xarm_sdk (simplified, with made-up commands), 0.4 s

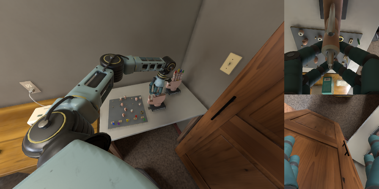R 397 -190 605, 0 0 -100, 0 100 0, 112, tips 19 -66 131, 19 66 131, -19 66 131, -19 -66 131. L 537 293 183, -23 20 -95, -57 -82 -3, 12, tips 18 14 130, 19 -14 131, -19 -6 129, -19 6 128. Base. Head 39 46. Camera 116 51 652, 54 44 -71, 63 -78 0
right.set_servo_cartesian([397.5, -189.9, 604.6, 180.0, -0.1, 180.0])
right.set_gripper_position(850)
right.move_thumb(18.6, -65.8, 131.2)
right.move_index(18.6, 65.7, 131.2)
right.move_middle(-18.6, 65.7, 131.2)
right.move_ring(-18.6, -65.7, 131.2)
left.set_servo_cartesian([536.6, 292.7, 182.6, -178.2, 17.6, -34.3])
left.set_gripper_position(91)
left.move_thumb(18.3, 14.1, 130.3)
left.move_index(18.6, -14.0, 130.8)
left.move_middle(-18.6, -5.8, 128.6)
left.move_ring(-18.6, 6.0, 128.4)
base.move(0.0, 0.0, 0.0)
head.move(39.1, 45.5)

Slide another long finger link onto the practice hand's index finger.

right.set_servo_cartesian([397.9, -189.6, 604.5, 180.0, -0.1, 180.0])
left.set_servo_cartesian([536.8, 292.9, 194.5, -178.2, 17.6, -34.3])
left.set_gripper_position(209)
left.move_thumb(18.6, 23.0, 130.7)
left.move_index(18.6, -21.8, 131.1)
left.move_middle(-18.6, -18.3, 130.4)
left.move_ring(-18.6, 17.8, 130.2)
base.move(-0.2, 0.0, 0.0)
head.move(38.9, 45.5)
